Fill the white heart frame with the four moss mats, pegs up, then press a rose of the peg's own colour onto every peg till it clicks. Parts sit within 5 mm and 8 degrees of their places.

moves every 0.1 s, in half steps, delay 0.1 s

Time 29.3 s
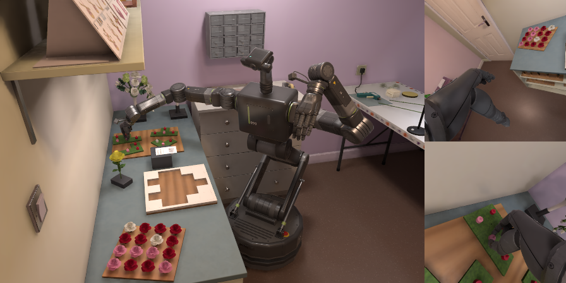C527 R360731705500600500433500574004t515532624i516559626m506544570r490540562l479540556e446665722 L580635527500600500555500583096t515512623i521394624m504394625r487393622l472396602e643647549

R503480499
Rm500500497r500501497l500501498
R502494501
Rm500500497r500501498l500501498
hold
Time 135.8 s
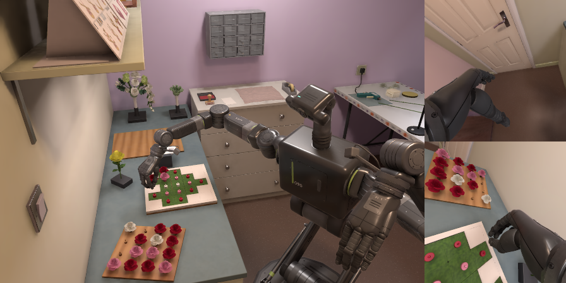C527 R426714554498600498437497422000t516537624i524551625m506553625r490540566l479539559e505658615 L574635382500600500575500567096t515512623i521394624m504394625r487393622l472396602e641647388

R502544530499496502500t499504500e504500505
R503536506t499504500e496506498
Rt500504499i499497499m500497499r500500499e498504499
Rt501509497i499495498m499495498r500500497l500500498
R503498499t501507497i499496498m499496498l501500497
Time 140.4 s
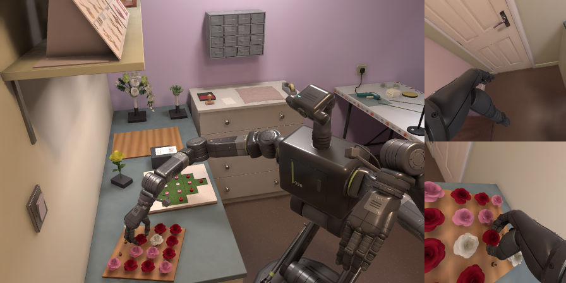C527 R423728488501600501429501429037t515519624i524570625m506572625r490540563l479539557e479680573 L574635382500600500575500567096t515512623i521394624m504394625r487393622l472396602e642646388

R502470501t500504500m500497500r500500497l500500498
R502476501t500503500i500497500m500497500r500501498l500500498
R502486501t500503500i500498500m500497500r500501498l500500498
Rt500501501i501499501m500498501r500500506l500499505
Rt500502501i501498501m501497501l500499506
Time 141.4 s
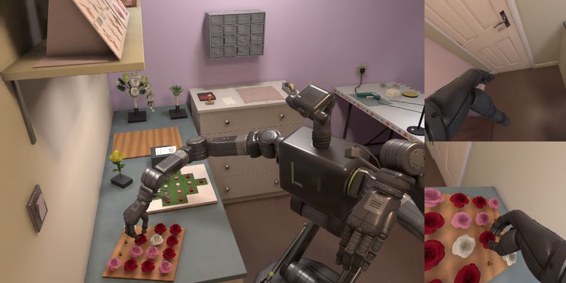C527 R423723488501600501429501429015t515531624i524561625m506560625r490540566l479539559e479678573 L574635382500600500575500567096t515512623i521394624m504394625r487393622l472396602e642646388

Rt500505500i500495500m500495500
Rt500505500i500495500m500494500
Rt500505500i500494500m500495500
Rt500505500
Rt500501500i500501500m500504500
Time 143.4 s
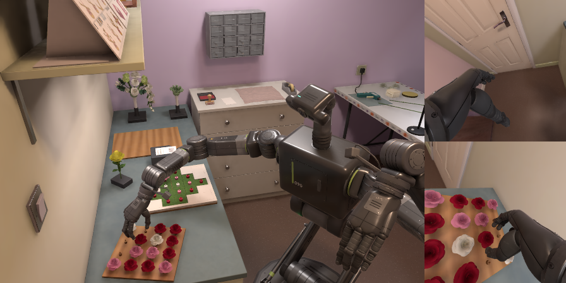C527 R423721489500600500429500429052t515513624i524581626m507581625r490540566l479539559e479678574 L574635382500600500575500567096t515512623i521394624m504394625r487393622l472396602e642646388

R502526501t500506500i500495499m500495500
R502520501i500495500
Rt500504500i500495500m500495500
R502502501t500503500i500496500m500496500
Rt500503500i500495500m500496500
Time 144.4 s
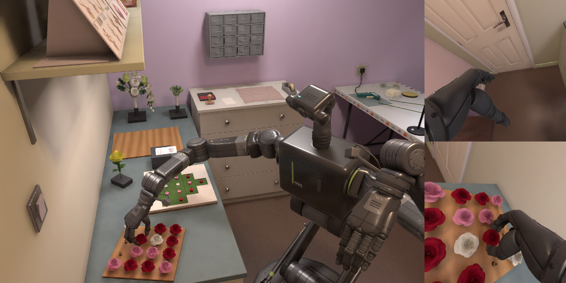C527 R423728489501600500429501429039t515519624i524572625m506574625r490540566l479539559e479680574 L574635382500600500575500567096t515512623i521394624m504394625r487393622l472396602e642646388

Rt500506499i500496499m500496499l501500497
R502492501r500500497l501500498
R502482501t500507499i500496499r500500497l500500498
R502472501m500496499
R502470501t501506499r499501498l500501498
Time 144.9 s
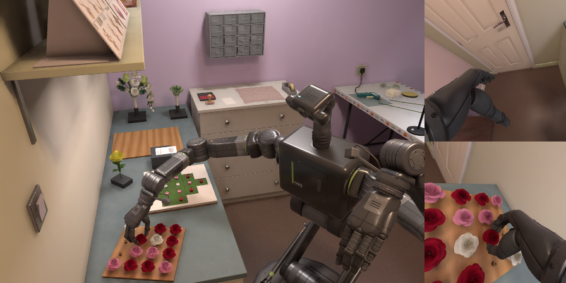C527 R423727489501600500429501429034t515522624i524570625m506572625r491540561l479539556e479680574 L574635382500600500575500567096t515512623i521394624m504394625r487393622l472396602e642646388

R502474501t501504499i500498500m500497500
Rt500504499i500497500m500497500
Rt500497501i500501501m500500501r500500507l500499506
Rt499499502i500498501m500497501
Rt500500502i500497501m500497501r500500505
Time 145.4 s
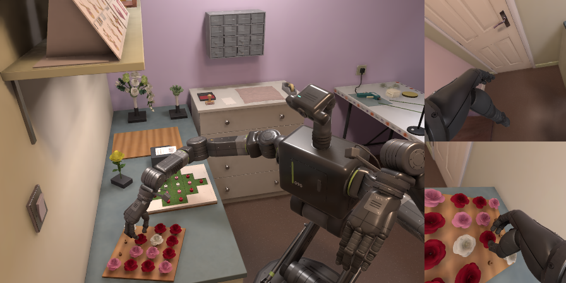C527 R423723489501600500429501429023t515529623i524567625m506567624r490541561l479540555e479679574 L574635382500600500575500567096t515512623i521394624m504394625r487393622l472396602e642646388

Rt500503500i500495500m500495500
Rt500505500i500494500m500495500
Rt500505500i500494500m500495500
Ri500494500m500495500
Rt500505500i500494500m500495500
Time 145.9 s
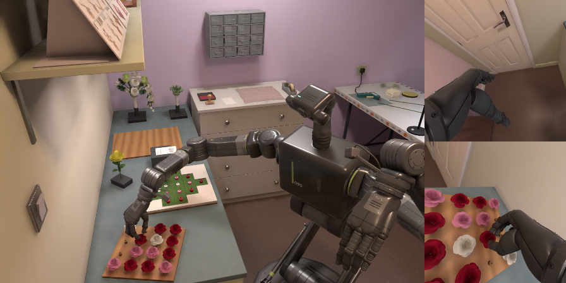C527 R423723489501600500429501429016t515531624i524561626m506562625r490541566l478539560e479679574 L574635382500600500575500567096t515512623i521394624m504394625r487393622l472396602e642646388

Rt500505500i500494500m500495500
Rt500505500i500494500m500495500
Rt500505500m500495500
Rt500505500i500497499m500496500
Rt500503499m500499499
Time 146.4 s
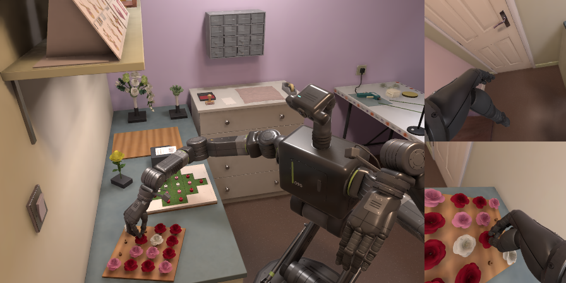C527 R423723489501600500429501429000t515538625i524552626m506553626r490541566l478539560e479679574 L574635382500600500575500567096t515512623i521394624m504394625r487393622l472396602e642646388

R502492501t500501499
R502476501t500493500i501508501m500509501
R502460501500504500500t500481501i502520502m500520501
R501450503499516502500t500476500i501527500m500524500
R502456501499526502500i499518499m500518500
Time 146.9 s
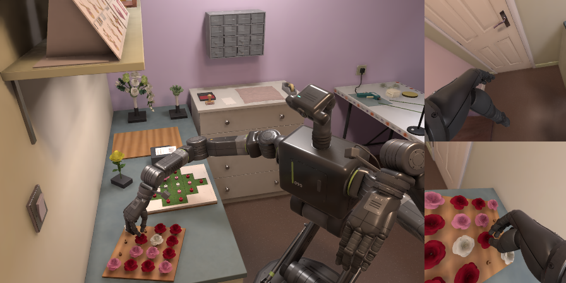C527 R423719489502600500429501430012t515533625i525559626m506561626r490541566l478539560e479678574 L574635382500600500575500567096t515512623i521394624m504394625r487393622l472396602e642646388

R504478502499534502500i498510499m500509500
R504504502501534503500m500503500
R503526504502524501500
R502530501500514500500
R502520501
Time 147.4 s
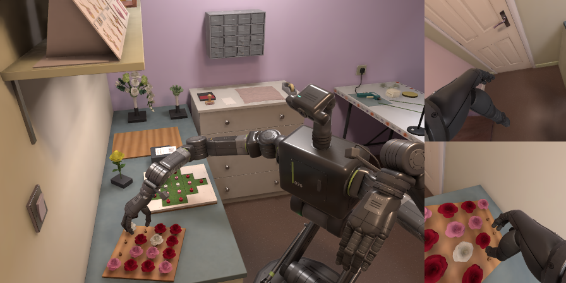C527 R424716489500600500414500449048t515515624i524579626m506579626r490541566l478539560e479677573 L574635382500600500575500567096t515512623i521394624m504394625r487393622l472396602e642646388

hold
hold
R504508502497500505500
R504522502494500511500
R504534502496500512500
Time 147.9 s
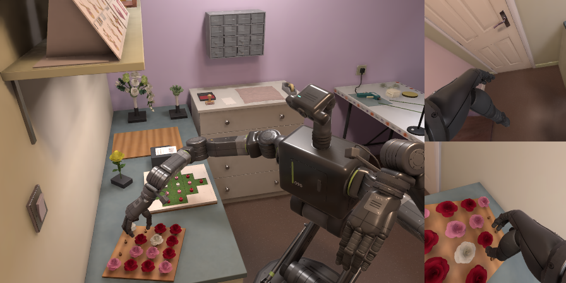C527 R424719489500600500413500452049t515515624i524579626m506579625r490541566l478539560e479679573 L574635382500600500575500567096t515512623i521394624m504394625r487393622l472396602e642646388

R502536501496500512500t500503501i500496500m500497500
R500530500t500506501i500494500m500495500
R500522500t500506500i500494500m500495500
R500510500t500506500i500493500m500495500
R502504501t500501500i500498500m500495500
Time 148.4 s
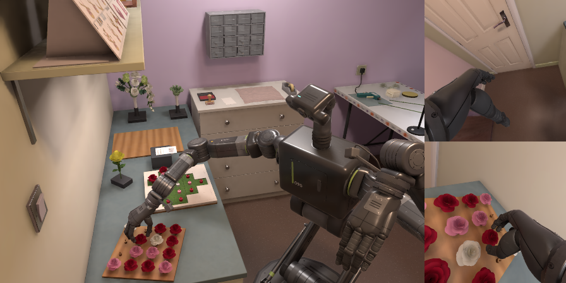C527 R423728489492600496413491452039t515520625i524574626m506574625r490541566l478539560e480682575 L574635382500600500575500567096t515512623i521394624m504394625r487393622l472396602e642646388

Rm500495500
Rt500504499i500496499m500499499
Rt501509498i499493498m500497498r500500499l501500499
Rr500500497l501500497
Ri499494499
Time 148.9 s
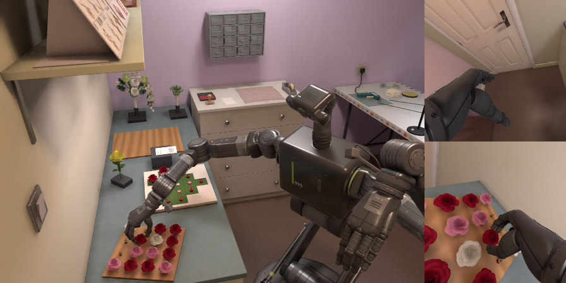C527 R423728489492600496413491452037t515520625i524572626m506572625r490541566l479539560e480682575 L574635382500600500575500567096t515512623i521394624m504394625r487393622l472396602e642646388

Rm500498500r500500497l500500497
Rr500500497
R502496501
R502486501m500497499r500501498l500501499
R502476501
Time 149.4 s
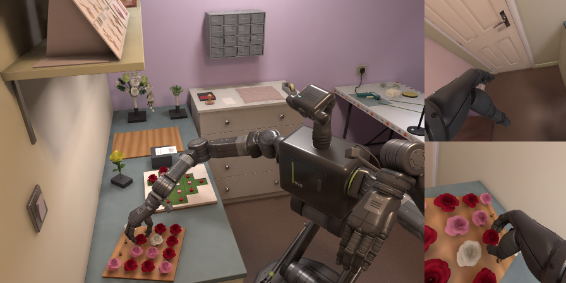C527 R423728489492600496413491452036t515520624i524572626m506572625r490540561l479539556e480682575 L574635382500600500575500567096t515512623i521394624m504394625r487393622l472396602e641646388

R502468501t500507499m500497499
R502474501i500497500m500498500e497486501
Rt500504500i500497500m500498500l500500499
R501494503t500504500i500497500m500497500r500500499
Rt499500501i500498500m500498501r500499506l501499505
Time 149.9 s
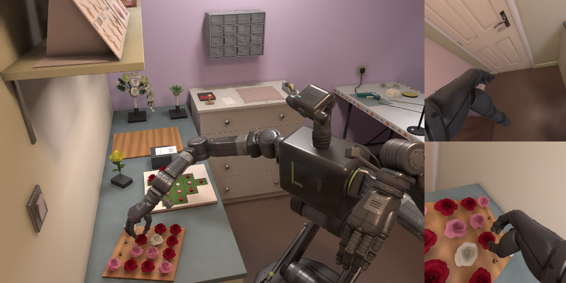C527 R423723489492600496413491452022t516529623i523565625m506567624r490541560l478540555e480680576 L574635382500600500575500567096t515512623i521394624m504394625r487393622l472396602e642646388

Rt499500501i500497501m500497501
Rt500501501m500496501
Rt500503500i500496500m500495500l500500501
Rt500504500i500494500m500495500
Rt500504500i500494500m500495500
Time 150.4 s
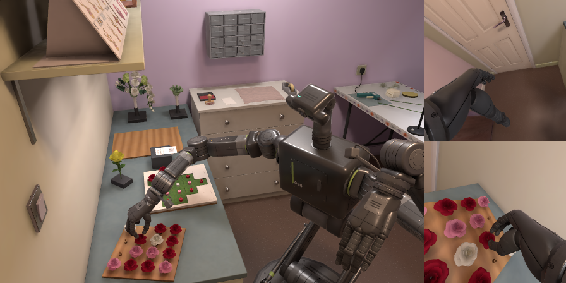C527 R423723489492600496413491452016t515531624i523561626m506563625r490540566l479539560e480680576 L574635382500600500575500567096t515512623i521394624m504394625r487393622l472396602e642646388

Rt500504500i500494500m500495500
Rt500504500i500494500m500495500
Rt500504500m500495500
Rt500504500i500497499m500495500
Rt500504500i500498499m500496500
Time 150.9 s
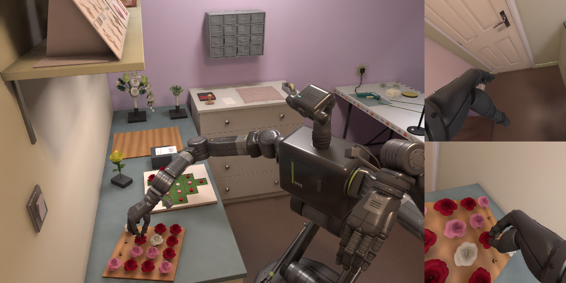C527 R423723489492600496413491452001t515537624i524552626m506554626r490540566l479539560e480680576 L574635382500600500575500567096t515512623i521394624m504394625r487393622l472396602e642646388

R502494501t500499500i501508501m500504500
R502482501t500492500i500509500m500511500
R502466501t500486500i500512499m500516500
R500456500504500493500t500483500i500515499m500517500
R500458500505500487500t500482500i500520500m500517500
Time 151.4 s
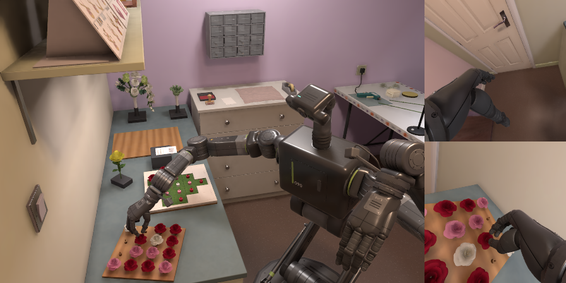C527 R423720489492600497413491452013t515532624i524559625m506562625r490540566l479539560e480679576 L574635382500600500575500567096t515512623i521394624m504394625r487393622l472396602e642646388

R501490498505500487500t500485500i500518501m500514500
R501520498504500493500
R502526501i500504500
R501510503
R501500503500500500500
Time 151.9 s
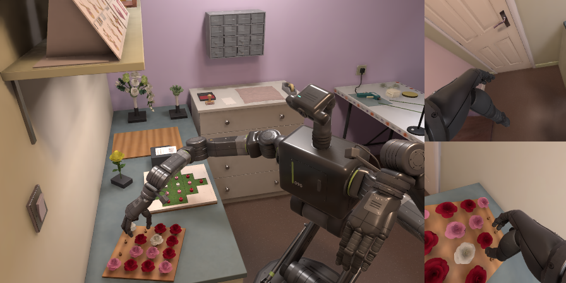C527 R423719489500600500412500452053t515513624i524582626m506581626r490540566l479539560e479678572 L574635382500600500575499567096t515512623i521394624m504394625r487393622l472396602e642646388

hold
hold
R503512499
R501528498
R501542498
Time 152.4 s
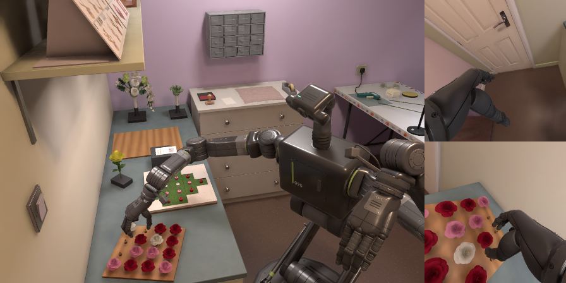C527 R423720489500600500412500452054t515512624i524581626m506581626r490540566l479539560e479678572 L574635382500600500575500567096t515512623i521394624m504394625r487393622l472396602e642646388

R500540500
R502534501
R502522501
R502510501
hold
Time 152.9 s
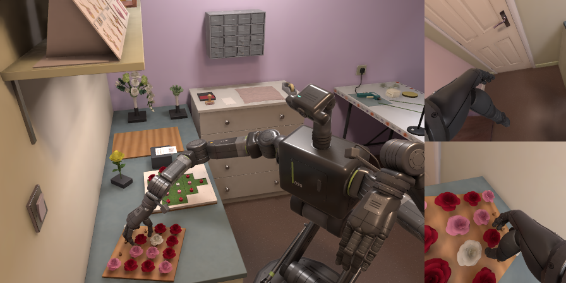C527 R423729488500600500412500452054t515512624i524581626m506581626r490540566l479539560e479682572 L574635382500600500575500567096t515512623i521394624m504394625r487393622l472396602e642646388

hold
Rt500504500i500497500m500497500
Rt500506500i500495500m500495500
Rt500506500i500495500m500495500
Rt500505500i500495500m500494500
Rt500499500i500495500m500499500
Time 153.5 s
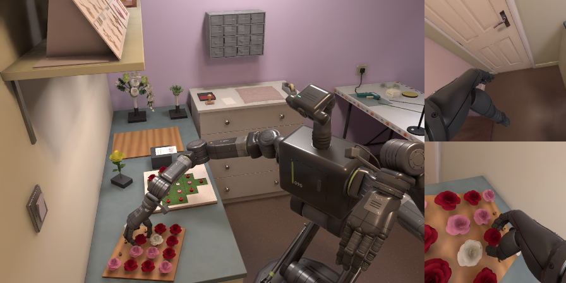C527 R423730488500600500412500452045t515517625i524577626m506577626r490540566l479539560e480682572 L574635382500600500575500567096t515512623i521394624m504394625r487393622l472396602e642646388

Ri500494500
Rt500505499i500499499m500497499
Rt501514498i499497499m500494498r500500498l500500498
Rt501520497i499494499m500491498r500500497l501500497
Rt501518497i499492499r500500497
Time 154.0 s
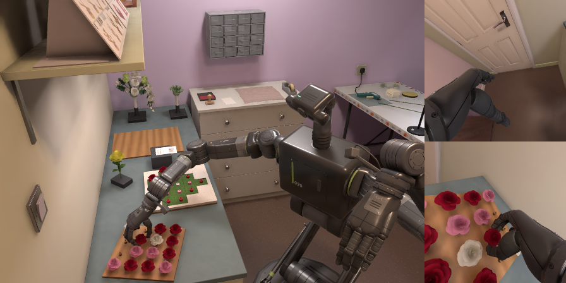C527 R423730488500600500412500452042t515518624i524575625m506575625r490540565l479539558e479682572 L574635382500600500575500567096t515512623i521394624m504394625r487393622l472396602e642646388

Rt501517497i499491499m500490498r500500497l501501497
Ri499490498r500500497
Ri499491498r500500497l500500498
Rt501518496r500500497l500500498
hold
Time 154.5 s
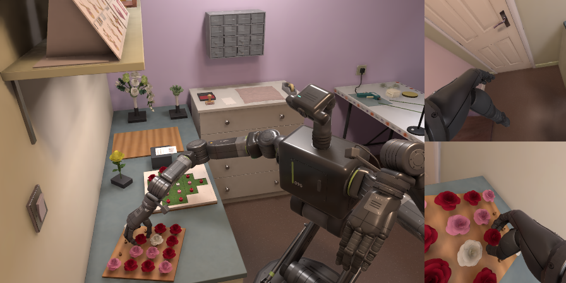C527 R423730488500600500412500452040t515519624i524574625m507575626r490540560l479540555e480682572 L574635382500600500575500567096t515512623i521394624m504394625r487393622l472396602e642646388

Rr500501497l500501498
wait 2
R502492501r499501499l500501499
R502484501
R500478500
R502478501r500502499
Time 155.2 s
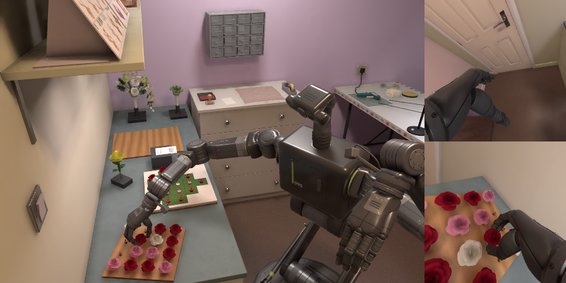C527 R423729488500600500412500452040t515519624i524574625m507575626r490541557l478541552e479682572 L574635382500600500575500567096t515512623i521394624m504394625r487393622l472396602e642646388

R502478501
R501480503
hold
R502494501
hold
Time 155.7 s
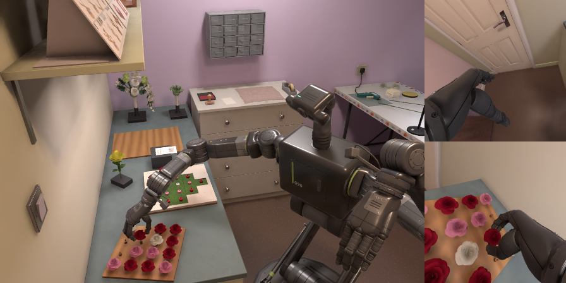C527 R423724489500600500412500452040t515519624i524574625m507575626r490543556l478542551e479680572 L574635382500600500575500567096t515512623i521394624m504394625r487393622l472396602e642646388

hold
R502480501
R502460505e496480503
R502438522500496500500
R503432545500490500500
R503450579500486500500
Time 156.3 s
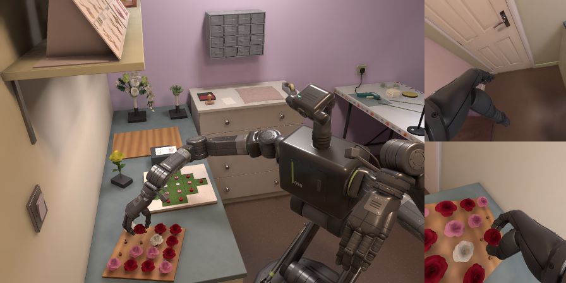C527 R423716491500600500413500450040t515519624i524574625m507575626r490543556l478542551e479677573 L574635382500600500575500567096t515512623i521394624m504394625r487393622l472396602e642646388

R502476603502484501500
R504496616502484501500
R504498616502482501500
R504498616502482501500
R505498614502482501500
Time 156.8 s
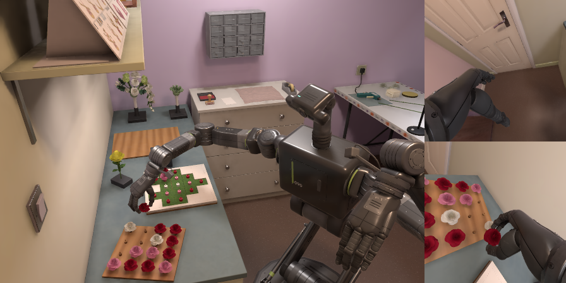C527 R424712517499600501421500438040t515519624i524574625m507575626r490543556l478542551e487671594 L574635382500600500575500567096t515512623i521394624m504394625r487393622l472396602e642646388

R505498614502484501500
R505496614502484501500
R504496616502484501500
R505500614502482501500
R504518607502482501500
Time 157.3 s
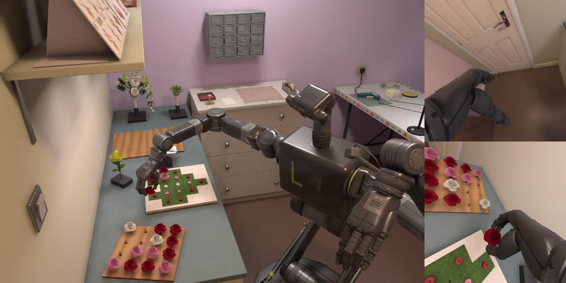C527 R425712546497600502431500428040t515519624i524574625m507575626r490543556l478542551e500661611 L574635382500600500575500567096t515512623i521394624m504394625r487393622l472396602e641646388

R505536589503484499500
R504550556503488499500
R502548522
R502534501
hold
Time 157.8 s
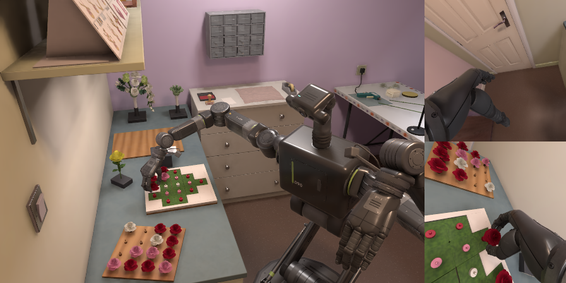C527 R426722561497600503439501421040t515519624i524574625m507575626r490543556l478542551e506656616 L574635383500600500575500567096t515512623i521394624m504394625r487393622l472396602e641646388

hold
Rt502518497m499490497
hold
hold
hold
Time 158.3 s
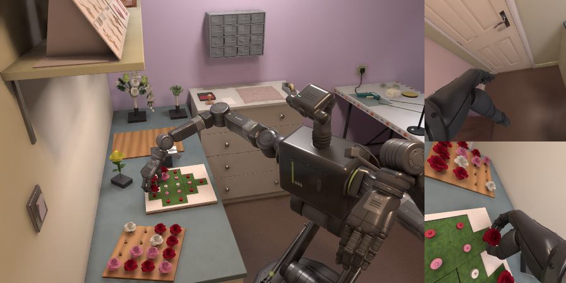C527 R426723561497600503439501421040t516519625i524574625m506574625r490543556l478542551e506656616 L574635383500600500575500567096t515512623i521394624m504394625r487393622l472396602e641646388

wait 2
R502502496t502527493i498488498m500487496
R501508494t503533490i498485497m500484494
R500514496t503534489i498483496m500482494
R500516500t502534489i498482496
R502518501
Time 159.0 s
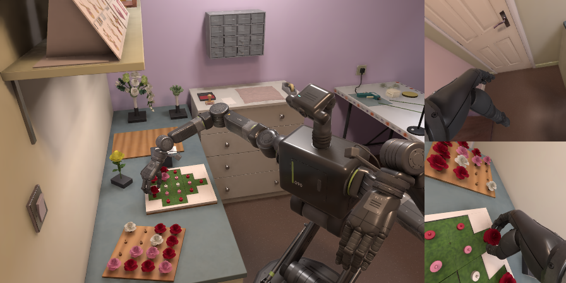C527 R426724560497600503439501421039t516520624i523573625m506574625r490543556l478542551e505657616 L574635382500600500575500567096t515512623i521394624m504394625r487393622l472396602e641646388

R503518499
R501520498
R500520500
R500520500
hold
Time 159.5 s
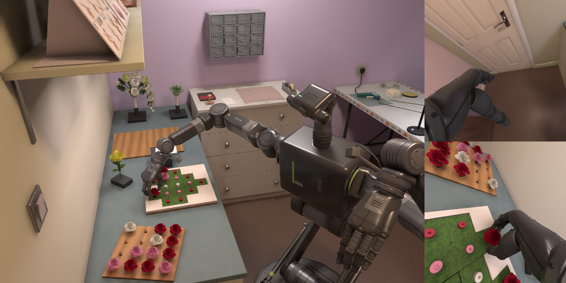C527 R426727560496600503438500421039t516519625i523572625m506573625r490543556l478542551e505657615 L575635382500600500575500567096t515512623i521394624m504394625r487393622l472396602e641646388

hold
R500510500t502533490i499484496m500484495
R500502500t501529492i499486497m500486496
R500494500t501526493i499487497m500487496
R501488498t501524494i498488497m500488496
R501488498t501523495i498489498
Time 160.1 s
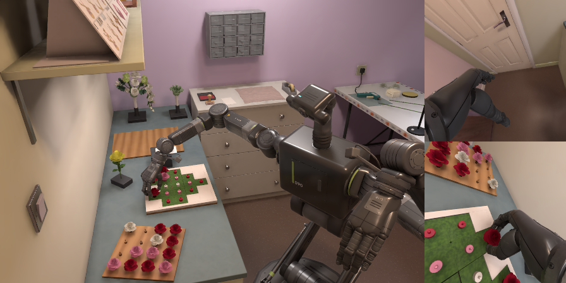C527 R426727560497600504438501421039t516519624i524572625m506573625r490543556l478542551e505657615 L575635382500600500575500567096t515512623i521394624m504394625r487393622l472396602e641646388

Rt501522495m500489497
Rt500521495i499490498m500490497
hold
Rt500521496i499491498
Rt500511499i499495499m500495499
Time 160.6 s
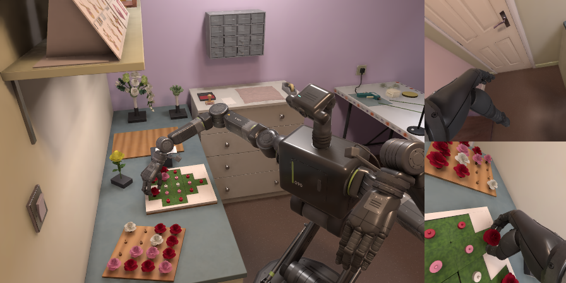C527 R426726560497600504439501421039t516518624i524572626m506573625r490543556l478542551e505657615 L574635383500600500575500567096t515512623i521394624m504394625r487393622l472396602e641646388

R501494498t500501500i499500500m499500500
Rt500499500i500501500m500501500
Ri500502500m500502500
hold
Rt499501500m500501500r500499502l500499503
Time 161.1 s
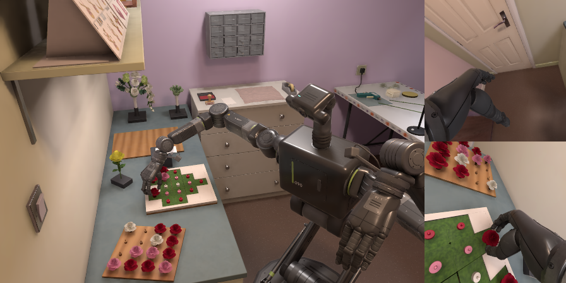C527 R426725560497600503439501421042t516517625i524574626m506574626r490543556l478542551e505657615 L574635382500600500575500567096t515512623i521394624m504394625r487393622l472396602e641646388

Rt499502500r500498506
Rr500499504l501497504
Rm501499500r500497504l501499505
R504498502t500502500r500498503
Rr500499503l500500502
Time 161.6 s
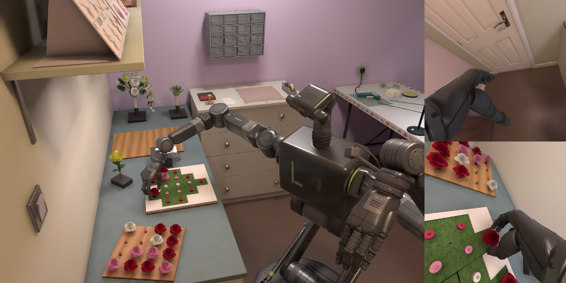C527 R426726560497600503439501421041t515518625i524574626m506574626r490540562l479539557e505657615 L574635382500600500575500567096t515512623i521394624m504394625r487393622l472396602e641646388

Rl500500501
R503498499r500501501
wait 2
Rt500506500i500494500m500494500r500500502l500500501
hold
Rt500501500i500494500m500500499
Rt500508498i500497499m500496498
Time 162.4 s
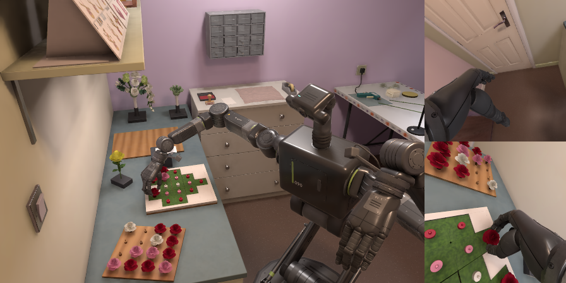C527 R426726560497600503439501421036t515520625i524571626m507573626r490540566l478539559e505657616 L574635382500600500575500567096t515512623i521394624m504394625r487393622l472396602e641646388

Rt501520495i499492498m499490497r500500498l501500498
Rt501514497i499496498m500493498r500500497
Rt501512498i499496499r500500497l501500497
Rt501511498m500493498r500500497
R501504498l500500498
R501512498
